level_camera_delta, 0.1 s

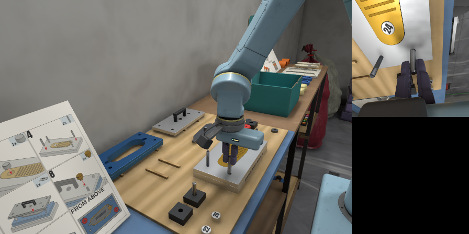R 117 345 513, 0 100 0, 81 0 -58, 9. Camera 432, -2 40 92, 100 5 0

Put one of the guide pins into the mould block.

R500502500500500500491
